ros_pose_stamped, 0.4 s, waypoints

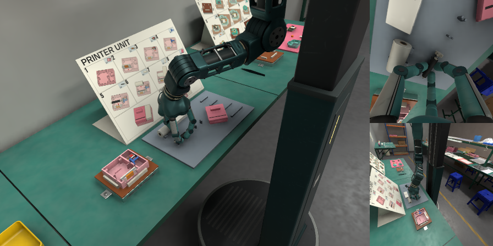R 200 214 28, -15 0 -99, -99 0 15, 14, tips 0 -17 153, 13 7 152, -12 7 152. Base. Camera -254 681 590, 54 -58 -62, -77 -64 -7
pose: {position: {x: 0.2002, y: 0.2145, z: 0.0276}, orientation: {x: 0.704, y: -0.706, z: -0.055, w: 0.054}}
gripper: {position: 0.0140}
thumb: {thumb_x: 0.0000, thumb_y: -0.0173, thumb_z: 0.1529}
index: {index_x: 0.0126, index_y: 0.0073, index_z: 0.1524}
middle: {middle_x: -0.0122, middle_y: 0.0070, middle_z: 0.1519}
base: {forward: 0.0000, left: 0.0000, turn_left: 0.000}

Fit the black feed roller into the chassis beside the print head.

pose: {position: {x: 0.2005, y: 0.2145, z: 0.0314}, orientation: {x: 0.704, y: -0.706, z: -0.055, w: 0.054}}
gripper: {position: 0.0001}
thumb: {thumb_x: 0.0000, thumb_y: -0.0108, thumb_z: 0.1502}
index: {index_x: 0.0089, index_y: 0.0054, index_z: 0.1497}
middle: {middle_x: -0.0079, middle_y: 0.0046, middle_z: 0.1497}
